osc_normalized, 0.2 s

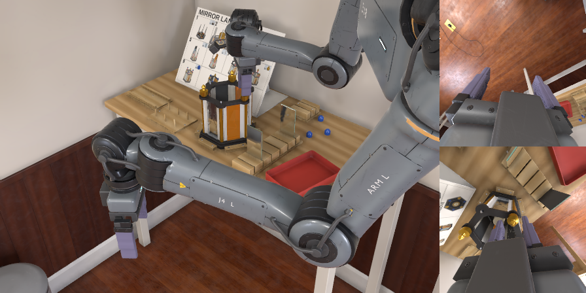R 290 -587 202, 0 0 -100, -21 98 0, 40. L 496 63 246, 0 0 -100, 0 -100 0, 94. Base. Camera 281 712 917, 6 -81 -58, -100 -5 -3

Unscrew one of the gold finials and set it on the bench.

[0.001, 0.002, -0.099, 0.000, 0.000, 0.000, 0.15, 0.000, 0.000, 0.000, 0.000, 0.000, 0.000, -1.00, 0.000, 0.000, 0.000]
